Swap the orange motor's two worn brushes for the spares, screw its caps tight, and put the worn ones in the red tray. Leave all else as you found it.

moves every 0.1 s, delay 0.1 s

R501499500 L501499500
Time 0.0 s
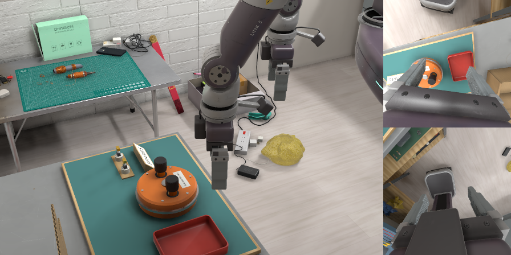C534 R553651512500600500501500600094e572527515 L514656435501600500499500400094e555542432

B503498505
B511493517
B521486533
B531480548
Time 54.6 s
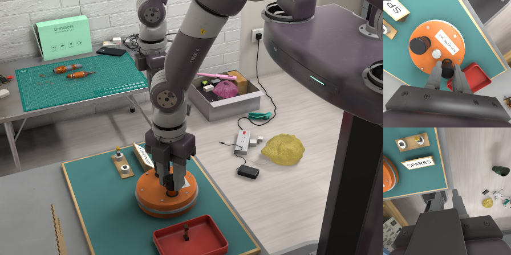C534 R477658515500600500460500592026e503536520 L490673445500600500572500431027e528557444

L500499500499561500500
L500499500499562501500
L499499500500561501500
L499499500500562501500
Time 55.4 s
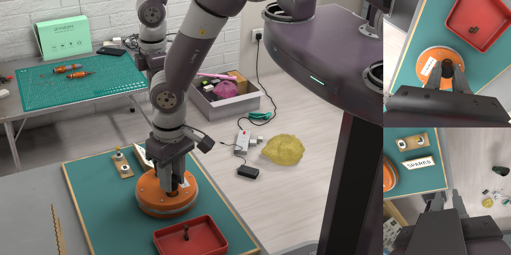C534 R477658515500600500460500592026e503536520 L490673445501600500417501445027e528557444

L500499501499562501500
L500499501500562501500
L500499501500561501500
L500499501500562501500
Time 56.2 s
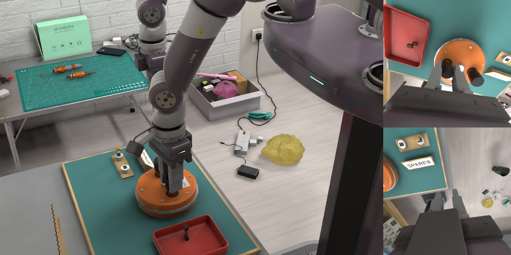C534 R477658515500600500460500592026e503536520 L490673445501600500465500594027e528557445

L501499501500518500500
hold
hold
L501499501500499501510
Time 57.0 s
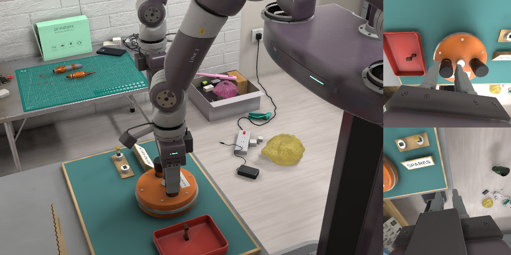C534 R477658516500600500460500592026e503536520 L490673445500600500470500595041e528557445

L501499500500442500500
L501499500500438500500
L501499500500438500500
L501499500500439500500
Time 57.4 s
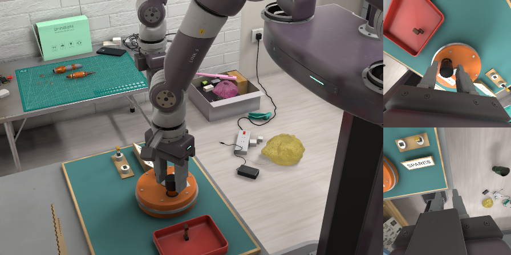C534 R477658516500600500460500592026e503536520 L489673445500600500408500539042e528557445

L501499500501438500500
L501499499501438501500
L502499499500439500500
L502500500500438500500
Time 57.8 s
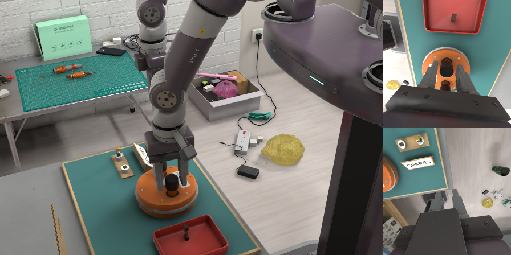C534 R477658516500600500460500592026e503536520 L490673445500600500413500451042e528557444

L501500500500438500500
L501499500500438500500
L501499500501438500500
L501499500501439501500
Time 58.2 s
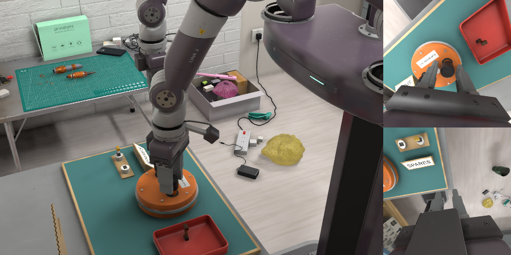C534 R477658516500600500460500592026e503536520 L489673446500600500484500401042e528557445

L501499499500438500500
L501499500500438500500
L501499500501439500500
L501499500501439501500
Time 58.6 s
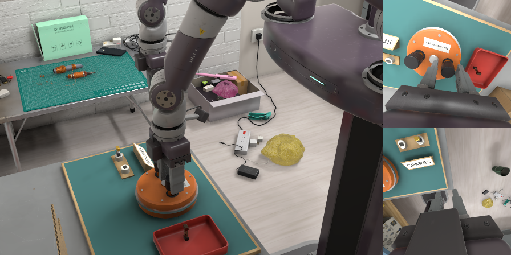C534 R477658516500600500460500592026e503536520 L489673446500600500567500426042e528557445

L501499499500439500500
L502499500500439500500
L501499500500438500500
L501499500500438501500
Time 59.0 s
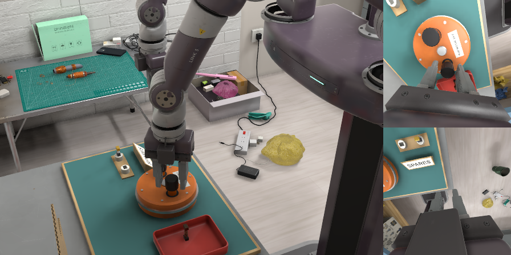C534 R477658516500600500460500592026e503536520 L489673446500600500600500507042e528557445

L501499499500439501500
L502499499501438500500
L501499500501438500500
L501500500500440500460
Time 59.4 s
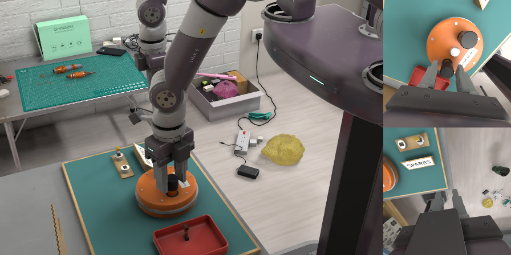C534 R477658516500600500460500592026e503536520 L489673445500600500557500582042e528557444

L501500500500459500460
L501499500500482500469
hold
L502499500500502501500
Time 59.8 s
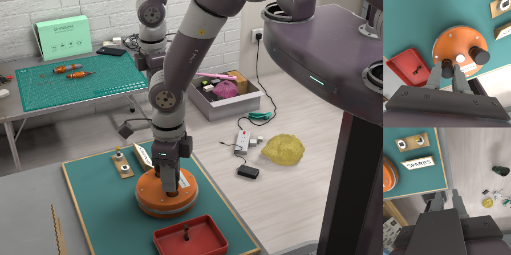C534 R477658515500600500460500592026e503536520 L489673445501600500522500597027e528557445

L502499500500521501500
L502499500500544500500
L502499500499558500500
L501499500499562500500
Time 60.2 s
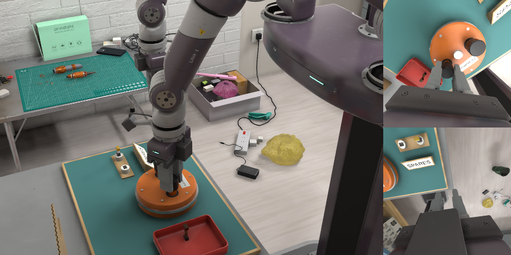C534 R477658516500600500460500592026e503536520 L489673445500600500569500572027e528557445

L501499499499561500500
L501499499499561501500
L501499499499562501500
L500499499499562500500
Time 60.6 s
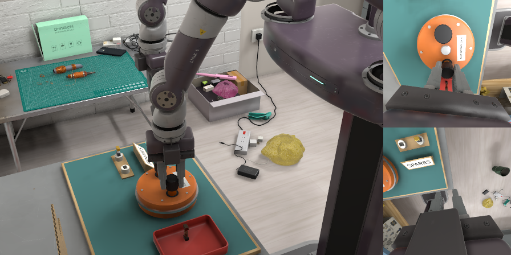C534 R477658516500600500460500592026e503536520 L490673446500600500600500491027e528557445

L500499499500562501500
L500499499500561501500
L500499499499562501500
L499499499500562501500
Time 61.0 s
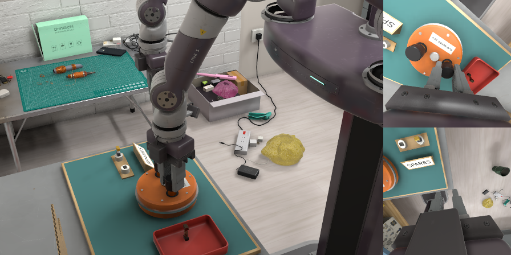C534 R477658516500600500460500592026e503536520 L490674445500600500555500417027e528557445

L499499500500562501500
L499499500500561501500
L499499500500561501500
L499499501500561501500
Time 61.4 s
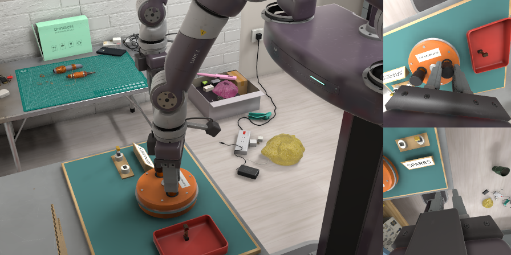C534 R477658515500600500460500592026e503536520 L490674445501600500469500405027e528557444

L499499501500562501500
L499499501500561501500
L499499501500562501500
L500499501500562500500
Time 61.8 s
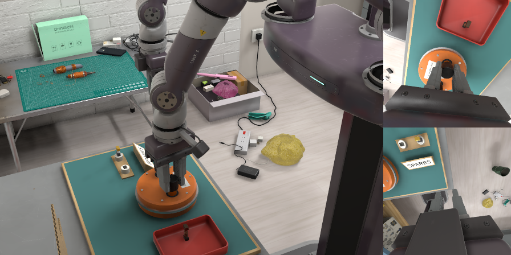C534 R477658515500600500460500592026e503536520 L490674445500600500406500465027e528557444

L500499502500562500500
L500499502500562501500
L500499502500562500500
L501499502500561500500
